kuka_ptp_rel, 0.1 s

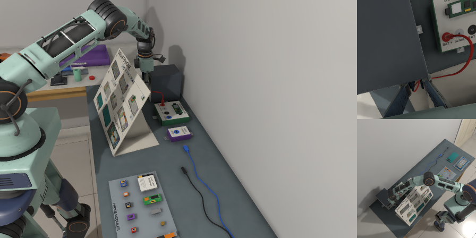R joints -40 65 32 61 -33 61 -120, 402 530 68, 1 1 -100, 19 -98 -1, 10. Torso joints 438. Base. Camera 363 -549 702, 16 78 -60, 99 -14 8

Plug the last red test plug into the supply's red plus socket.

PTP_REL {A1 0.02, A2 -0.35, A3 -0.03, A4 0.69, A5 -0.01, A6 -0.32, A7 0.31}
GRIP(0.0)
